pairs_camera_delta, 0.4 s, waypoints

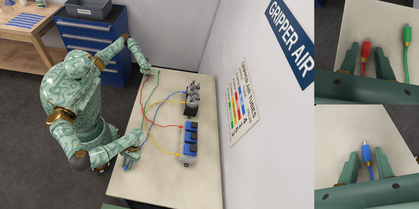R -176 357 961, -30 91 29, -90 -37 23, 30. L -66 -267 1437, 10 1 100, 97 20 -10, 30. Base. Camera 1004, 5 -60 -80

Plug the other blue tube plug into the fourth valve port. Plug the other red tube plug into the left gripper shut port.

R: position x=+0 y=+0 z=+0 rotation rx=-0.3 ry=-0.3 rz=+0.2 grip=-30 | L: position x=+0 y=-1 z=+0 grip=-30 | base forward=+0 left=+0 turn_left=+0.0
